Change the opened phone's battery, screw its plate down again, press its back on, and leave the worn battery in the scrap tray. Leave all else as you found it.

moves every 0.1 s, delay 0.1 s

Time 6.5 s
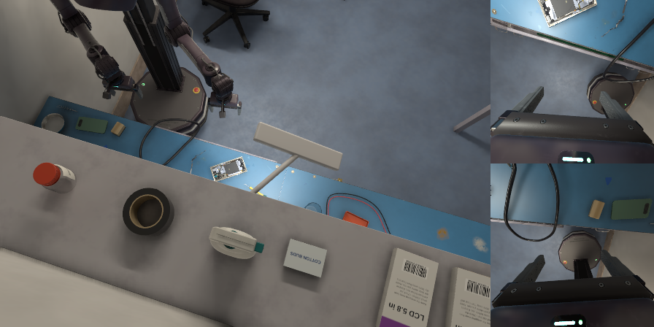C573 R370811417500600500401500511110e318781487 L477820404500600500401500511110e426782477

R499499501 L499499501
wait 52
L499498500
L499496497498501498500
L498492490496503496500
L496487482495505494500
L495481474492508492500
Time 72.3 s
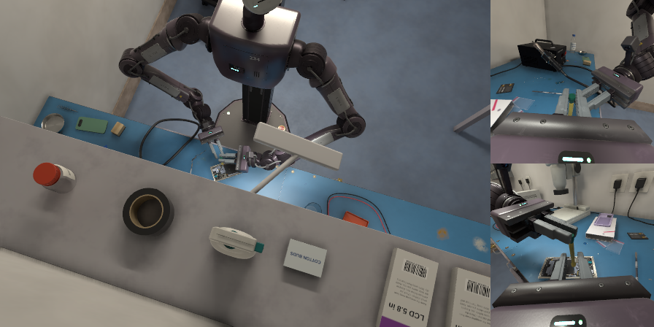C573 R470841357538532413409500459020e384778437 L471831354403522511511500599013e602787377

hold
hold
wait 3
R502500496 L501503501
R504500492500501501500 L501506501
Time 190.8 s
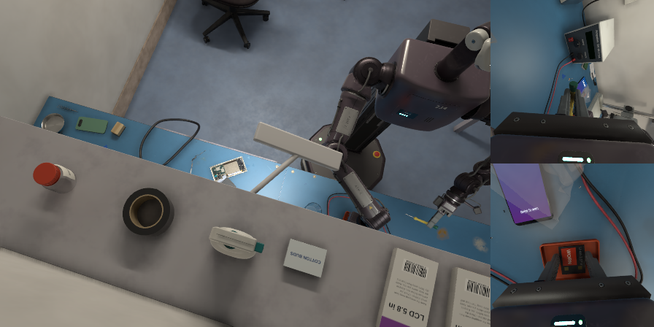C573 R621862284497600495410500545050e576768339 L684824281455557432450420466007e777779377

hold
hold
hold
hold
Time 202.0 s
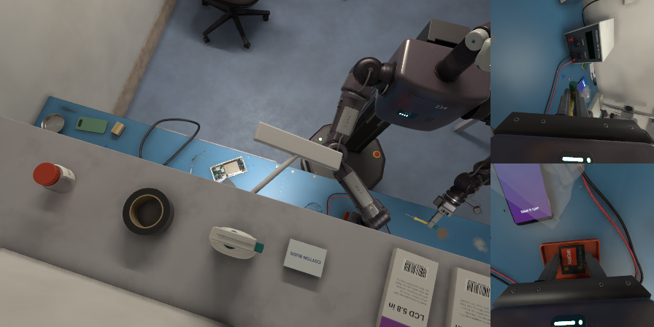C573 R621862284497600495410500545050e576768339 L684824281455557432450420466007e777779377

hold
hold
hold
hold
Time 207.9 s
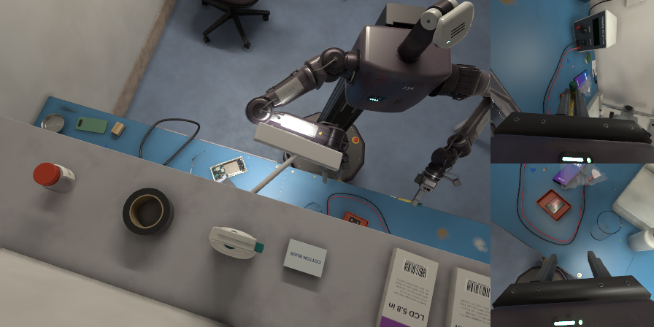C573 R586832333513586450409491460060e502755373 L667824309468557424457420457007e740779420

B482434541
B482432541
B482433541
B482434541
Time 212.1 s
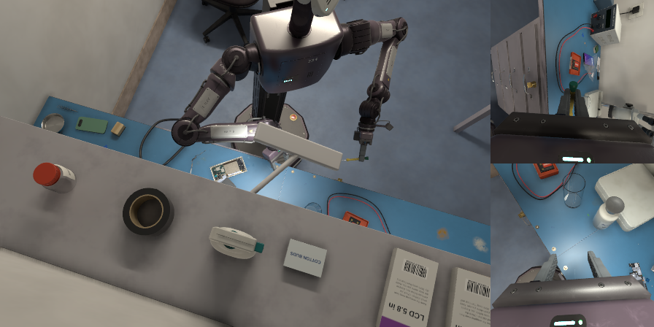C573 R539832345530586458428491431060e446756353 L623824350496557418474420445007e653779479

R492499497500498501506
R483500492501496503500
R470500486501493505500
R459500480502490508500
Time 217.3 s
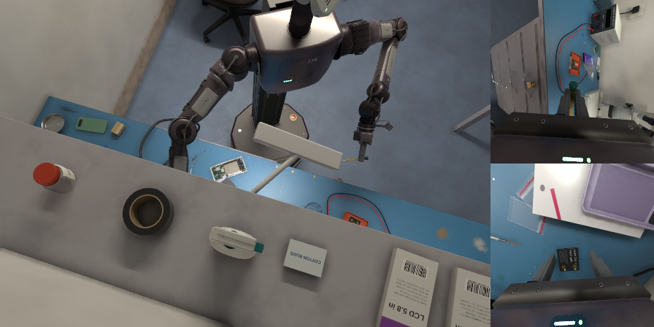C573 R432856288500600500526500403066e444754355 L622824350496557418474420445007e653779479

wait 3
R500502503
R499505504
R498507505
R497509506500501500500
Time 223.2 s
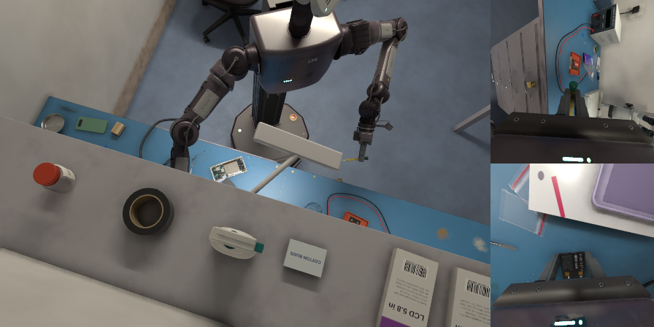C573 R431864290500600500525500403050e445758355 L622824350496557418474420445007e653779479

hold
hold
hold
hold
hold
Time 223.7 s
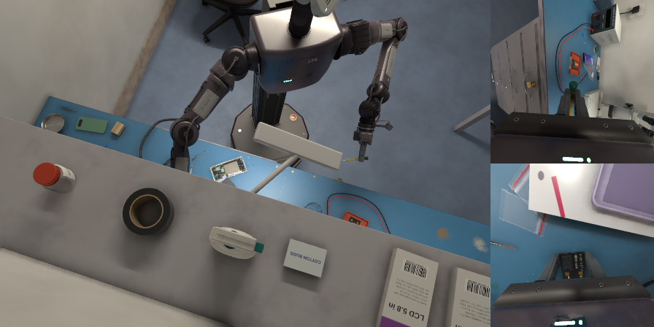C573 R431864290500600500525500403050e445758355 L622824350496557418474420445007e653779479

hold
hold
hold
hold
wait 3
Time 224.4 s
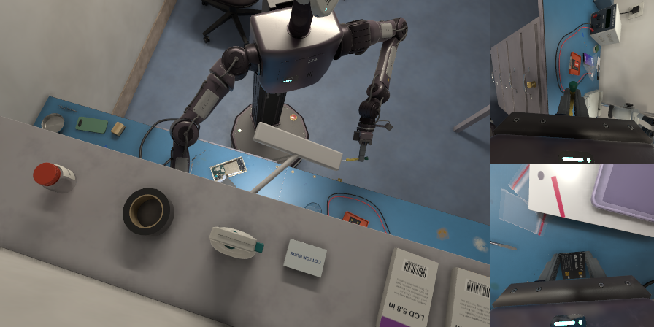C573 R431864290500600500525500403050e445758355 L622824350496557418474420445007e653779479

hold
hold
hold
hold
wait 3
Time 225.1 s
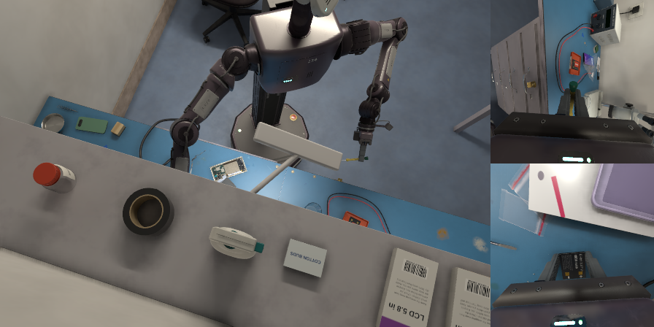C573 R431864290500600500525500403050e445758355 L622824350496557418474420445007e653779479

hold
hold
hold
hold
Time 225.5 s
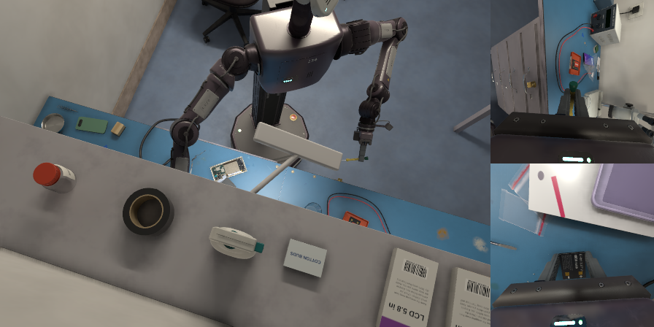C573 R431864290500600500525500403050e445758355 L622824350496557418474420445007e653779479

hold
R500495501
R500490501
R501482502
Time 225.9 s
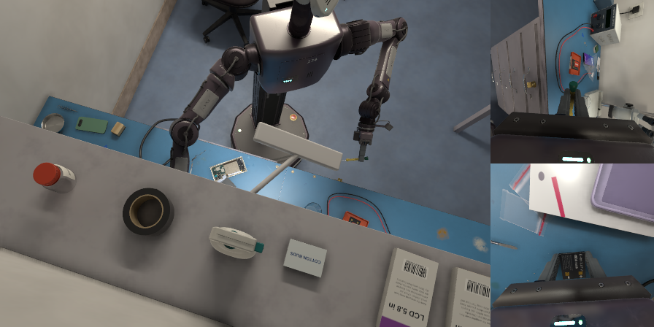C573 R430861290500600500525500403050e444757355 L622824349496557418474420445007e653779479

R502473502
R509466504499500499500
R518463508498500499500
R531464513497500499500
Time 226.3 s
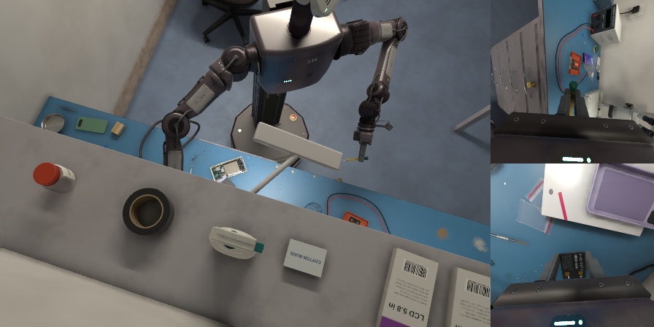C573 R436847292501600498525498403050e436750361 L622824350496557418474420445007e653779479

R542467517497500498500
R551470520496500497500
R554474521495500497500
R556477522495500497500
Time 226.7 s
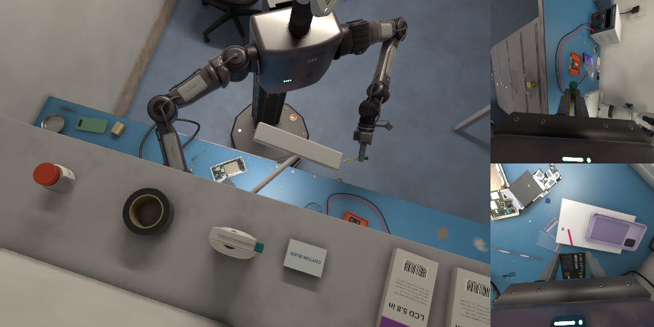C573 R455836300504600492524491403050e427745372 L622824350496557418474420445007e653779479

R558480523495500496500
R559483523495500496500e497496503
R559487523495500496500e502497497
R559491523495499497500e505499491
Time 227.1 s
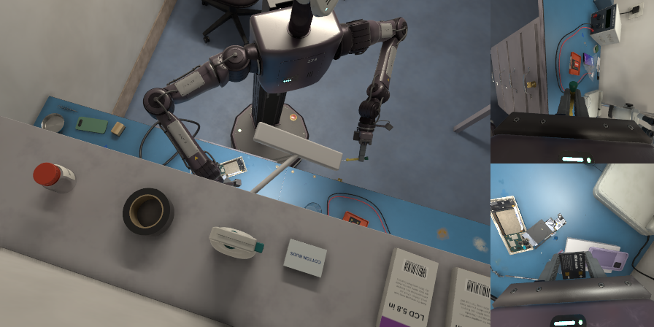C573 R480828310509598483523482404050e425744374 L622824350496557418474420445007e653779479

R559495524495499497500
R559498523495500496500
R559502523495500496500
R559505524495500497500
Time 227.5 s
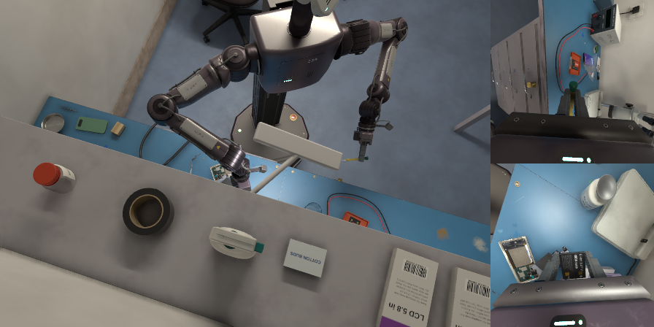C573 R509828321514596475523472407050e431746366 L623824350496557418474420445007e653779479

R558506524495500497500e530506467
R555507522494500497500e534506467
R550508520495500497500
R539507516497500497500
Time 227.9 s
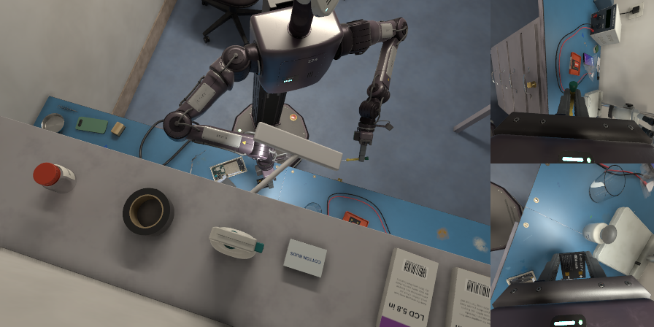C573 R533832331518593468521464409050e446749353 L623824350496557418474420445007e653779479

R525504510498500498500
R511501505
hold
hold
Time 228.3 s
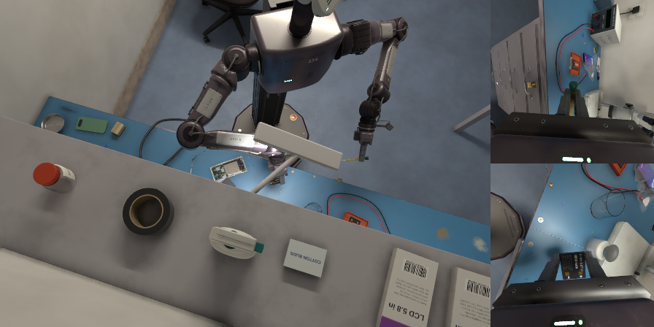C573 R537833332519592467521463409050e452751349 L623824350496557418474420445007e653779479

hold
hold
hold
R499500501
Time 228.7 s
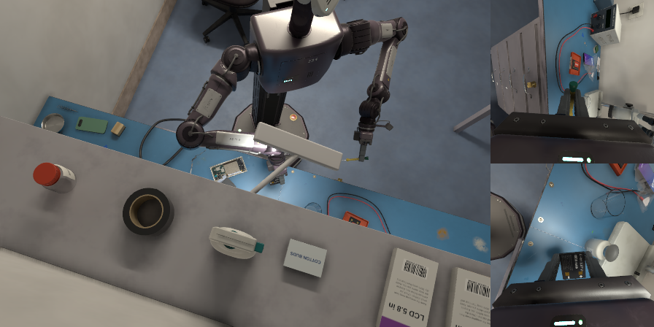C573 R537833332519592467521463409050e452751349 L623824350496557418474420445007e653779479

R498500501
hold
hold
hold
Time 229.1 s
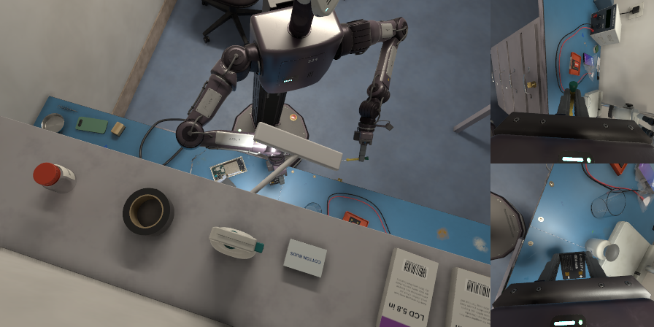C573 R537833332519592467521463409050e451751349 L623824350496557418474420445007e653779479

hold
R499499500499500500500 B500498494
B499493481
B498488466
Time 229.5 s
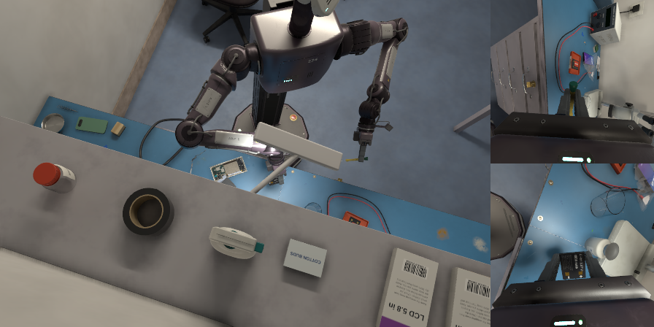C573 R532833332518592465518462409050e448751351 L618824346493557418473420446007e652778476

B497483454
B496479444
B495476436
B495474430
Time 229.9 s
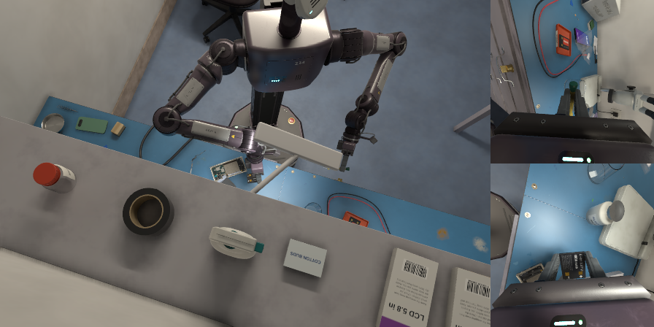C573 R501833335511592463501462407050e424751367 L588824333479557421463420452007e647779457

B494474428
B494474428
B495475432
B496478439
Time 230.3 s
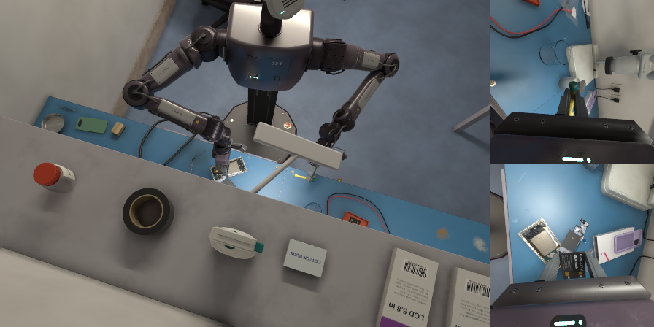C573 R470833344504592461483462409050e399751394 L556824326464557426455420460007e635778433

B496481448
B497485458
R502499501 B498490471
B499495486
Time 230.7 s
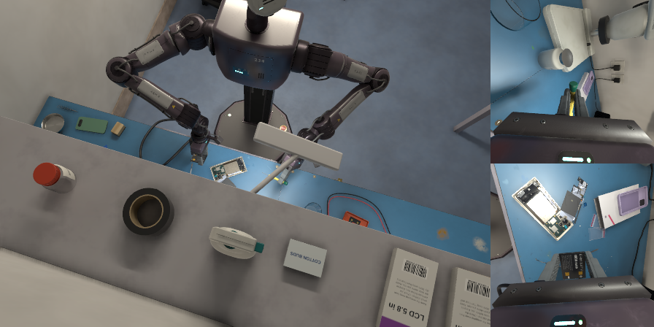C573 R449833354499592461470462412050e386751413 L531823325454557432449420467007e626779420

hold
hold
hold
hold
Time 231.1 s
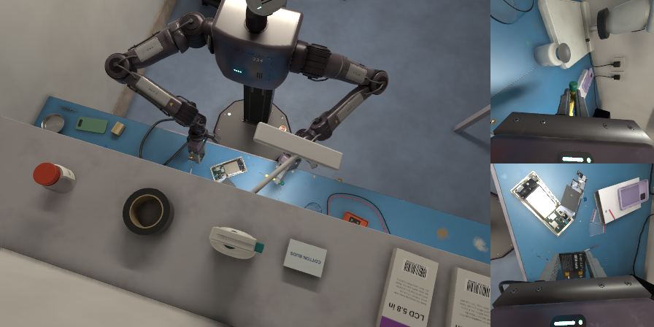C573 R450833354499592461471462412050e386752413 L532824324454557432450420467007e625779419

hold
hold
hold
hold
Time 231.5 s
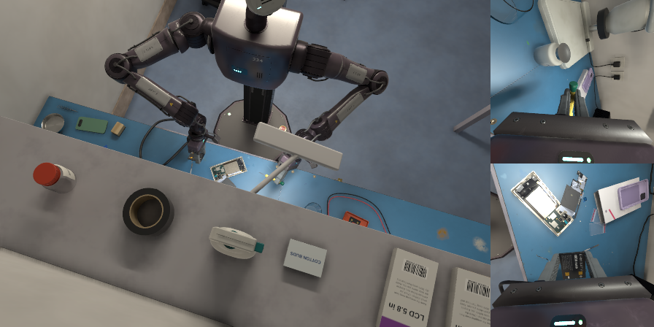C573 R450833354499592461471462412050e386751413 L532824324454557432450420467007e625779419

hold
hold
hold
hold
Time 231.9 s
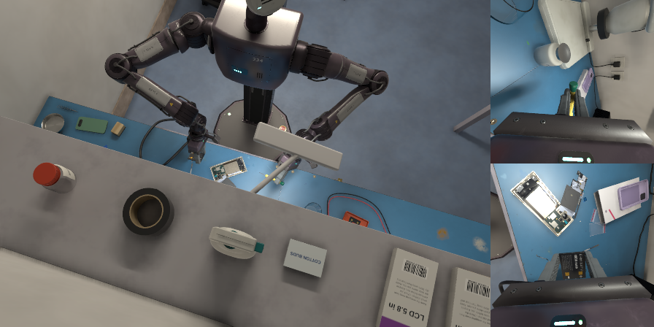C573 R450833354499592461471462412050e386751413 L532824324454557432450420467007e625779419

hold
hold
hold
hold
hold
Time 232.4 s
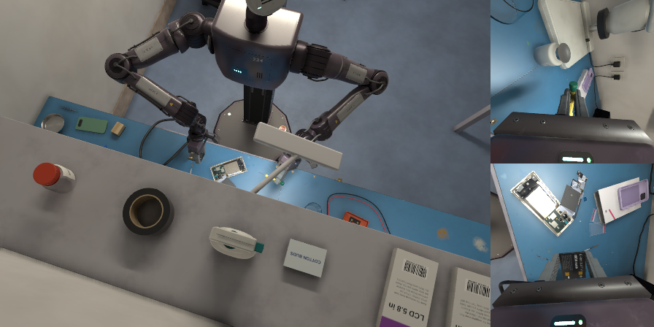C573 R450833354499592461471462412050e386751413 L532824324454557432450420467007e625779419

hold
hold
hold
hold
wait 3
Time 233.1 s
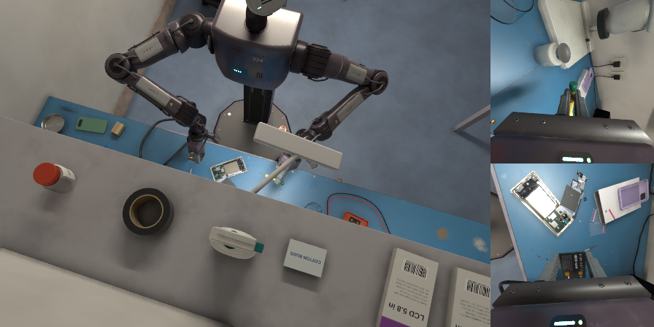C573 R450833354499592461471462412050e386751413 L532824324454557432450420467007e625779419

hold
hold
hold
hold
hold
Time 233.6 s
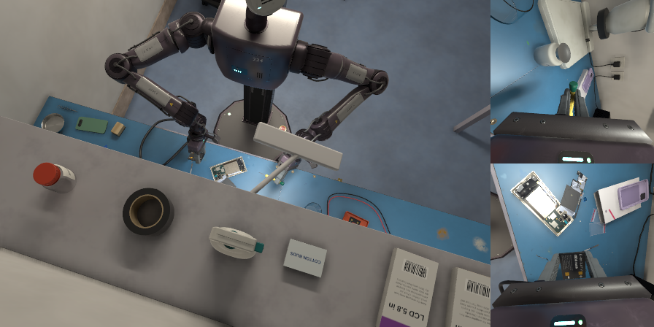C573 R450833354499592461471462412050e386751413 L532824324454557432450420467007e625779419

hold
hold
R507500501502497501500
R516501500505492501500
R529503499509486502500
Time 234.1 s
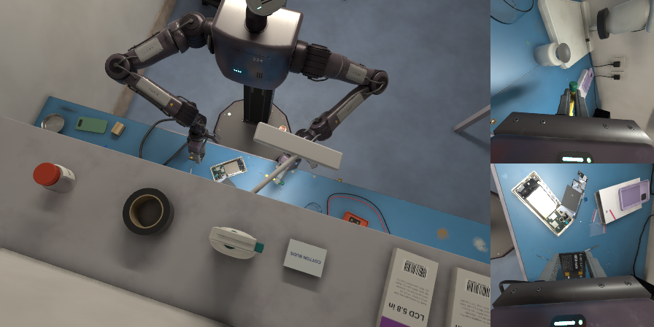C573 R453833354500593464476465409050e388752410 L532824324454557432450420467007e625779419

R539507498513481503500e529500458
R545514498514478502500e538493454
R546520498514477501500e541497458
R542527499513478500500e542510466
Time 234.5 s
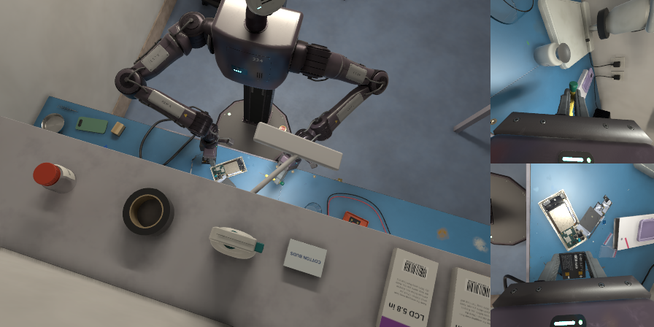C573 R472839353505599485508485401050e403751391 L532824324454557432450420467007e625779419

R537533500512480499500e541516473
R529534500509485498500
R520531500506489498500
R511523501503493499500
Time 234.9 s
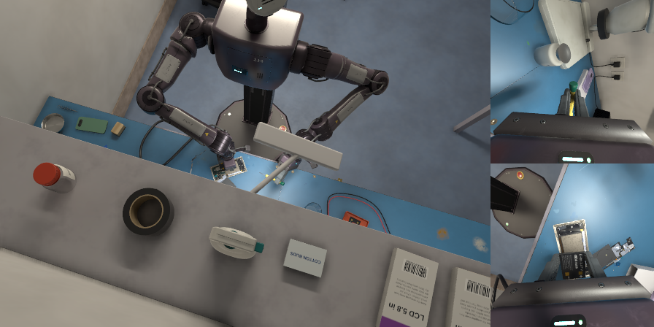C573 R485853352508600501530498405050e419758382 L532824324454557432450420467007e625779419

R505513501501497499500
R501506501
hold
hold
